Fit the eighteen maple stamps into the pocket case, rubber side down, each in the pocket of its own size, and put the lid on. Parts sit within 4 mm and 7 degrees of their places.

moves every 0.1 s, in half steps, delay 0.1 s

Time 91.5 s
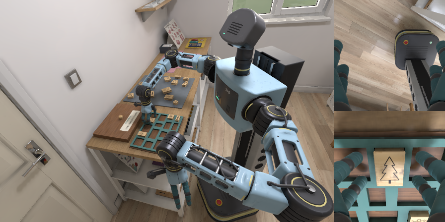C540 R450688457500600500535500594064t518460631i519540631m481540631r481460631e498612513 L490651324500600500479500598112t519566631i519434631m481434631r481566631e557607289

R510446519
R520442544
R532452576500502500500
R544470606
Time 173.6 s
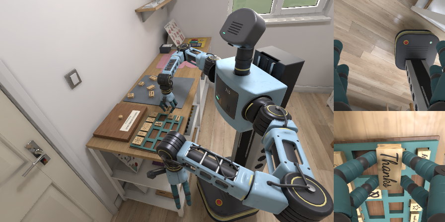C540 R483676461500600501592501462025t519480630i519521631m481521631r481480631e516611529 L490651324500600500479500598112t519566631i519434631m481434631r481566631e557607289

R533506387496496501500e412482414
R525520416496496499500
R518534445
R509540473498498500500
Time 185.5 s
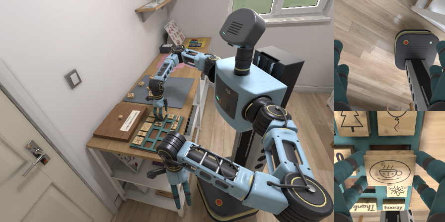C540 R469683462500600500535500594057t519464631i519537631m481537631r481464631e510611525 L490651324500600500479500598112t519566631i519434631m481434631r481566631e557608289

hold
R502506500
R502514500
R502520500
R502522500
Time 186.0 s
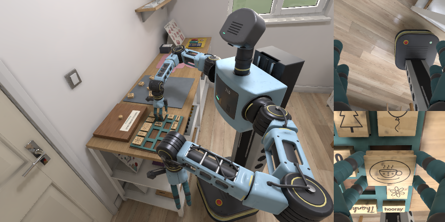C540 R469684462500600500535500594057t519464631i519537631m481537631r481464631e510611525 L490651324500600500479500598112t519566631i519434631m481434631r481566631e557608289

R502522500
R502520500
hold
R502506500
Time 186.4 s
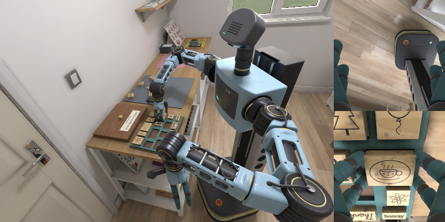C540 R469688462500600500535500594057t519464631i519537631m481537631r481464631e509613524 L490651324500600500479500598112t519566631i519434631m481434631r481566631e557608289

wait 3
Rt500505499i500492499m500492499r500507499
Rt500501500i500501500m500501500r500501500
Rt500498500i500502500m500502500r500498500
Rt500496500i500504500m500504500r500496500
Rt500492500i500506500m500506500r500492500
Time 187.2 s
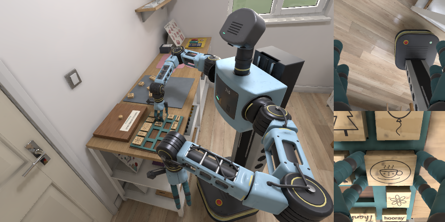C540 R469688462500600500535500594062t519462631i519540631m481540631r481462631e509613524 L490651324500600500479500598112t519566631i519434631m481434631r481566631e557608289

Rm500506500
Ri500503500m500503500r500496500
hold
R502496500
R502492500
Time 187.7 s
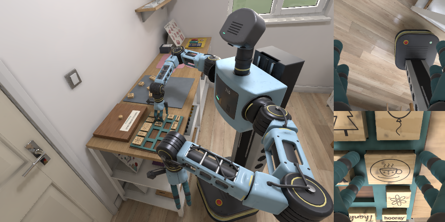C540 R469688462500600500535500594072t519456631i519544631m481544631r481456631e509613524 L490651324500600500479500598112t519566631i519434631m481434631r481566631e557608289

R501478502
R501458502
R497444520500504500500
R490442549500508500500
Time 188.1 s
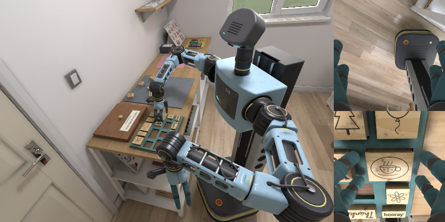C540 R469685462500600500535500594072t519456631i519544631m481544631r481456631e510612525 L490651324500600500479500598112t519566631i519434631m481434631r481566631e557608289

R481454584500514500500
R473472615500518500500
R468488634500522500500
R466496644500524500500
